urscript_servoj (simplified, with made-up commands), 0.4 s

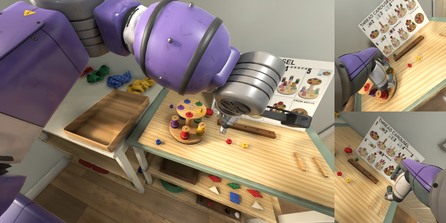R joints 102 71 -43 105 -102 83 -161, 534 -345 232, 0 0 -100, 99 17 0, 12, tips 17 28 106, 18 66 108, 6 43 74, -10 40 66. L joints 144 15 -104 117 67 -76 98, 468 -64 157, 1 0 -100, -99 15 -1, 9, tips 17 -30 107, 18 -63 108, 6 -43 65, -10 -41 58. Torso joints 331. Base. Head 20 43. Camera 190 27 436, 69 24 -68, 33 -94 0
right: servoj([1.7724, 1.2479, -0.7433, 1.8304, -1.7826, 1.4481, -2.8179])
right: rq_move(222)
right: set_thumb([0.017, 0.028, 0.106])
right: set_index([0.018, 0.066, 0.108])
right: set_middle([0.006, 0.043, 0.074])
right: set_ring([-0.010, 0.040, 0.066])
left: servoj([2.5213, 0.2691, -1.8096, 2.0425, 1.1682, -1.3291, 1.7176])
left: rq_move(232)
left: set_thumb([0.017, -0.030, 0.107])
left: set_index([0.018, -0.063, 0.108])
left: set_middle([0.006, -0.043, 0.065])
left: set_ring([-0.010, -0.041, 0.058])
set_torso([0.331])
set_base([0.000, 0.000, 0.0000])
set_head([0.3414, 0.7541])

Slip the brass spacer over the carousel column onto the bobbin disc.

right: servoj([1.7732, 1.2479, -0.7434, 1.8305, -1.7830, 1.4493, -2.8181])
right: set_thumb([0.017, 0.027, 0.106])
right: set_index([0.017, 0.066, 0.108])
left: servoj([2.5546, 0.5724, -1.8148, 2.0126, 1.2475, -1.1879, 1.3139])
left: rq_move(255)
left: set_thumb([0.017, -0.033, 0.105])
left: set_index([0.019, -0.058, 0.106])
left: set_middle([0.006, -0.044, 0.064])
left: set_ring([-0.010, -0.042, 0.057])
set_base([0.000, 0.000, -0.0001])
